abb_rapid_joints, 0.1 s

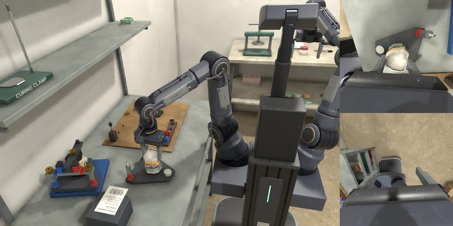R joints -24 19 7 55 -21 115 24, 417 -153 311, 0 0 -100, 0 -100 0, 110. L joints 51 -17 -81 95 -4 73 41, -208 458 101, 0 0 -100, 11 99 0, 56. Torso joints 354. Base. Camera -953 124 799, 81 26 -53, 27 -96 -7
T_ROB_R: MoveAbsJ [-24.5,19.0,7.4,55.1,-21.5,115.4,24.0], vmax, fine, tool0;
T_ROB_R: g_MoveTo 110.0;
T_ROB_L: MoveAbsJ [50.7,-17.5,-81.0,94.7,-3.7,73.1,40.9], vmax, fine, tool0;
T_ROB_L: g_MoveTo 56.4;
Set_torso [354.0];
Set_base [0.0,0.0,0.0];

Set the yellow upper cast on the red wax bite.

T_ROB_L: MoveAbsJ [50.0,-17.4,-81.6,95.2,-3.7,72.3,41.0], vmax, fine, tool0;
T_ROB_L: g_MoveTo 50.5;
